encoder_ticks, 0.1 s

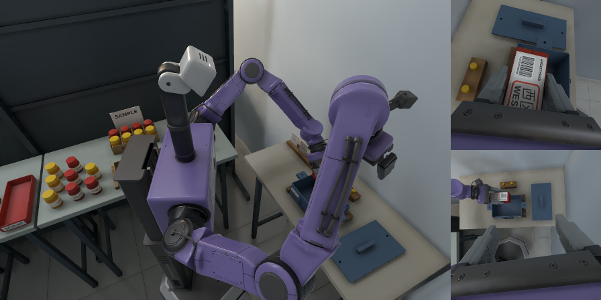R joints 115 31 131 78 22 159 -48, 485 -163 533, 44 28 -85, 53 -85 0, 94. L joints 136 24 23 100 34 -27 95, 585 84 142, 33 -66 -67, -90 -44 0, 60. Torso joints 737. Base. Camera 202 -537 934, -3 71 -70, 100 1 -3
3362,2406,3537,2940,2300,3857,1497,94,3594,2324,2314,3186,2433,1745,3129,60,737,0,0,2048

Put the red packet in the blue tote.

3362,2405,3538,2941,2300,3857,1498,94,3582,2279,2359,3201,2447,1794,3130,56,737,0,0,2048
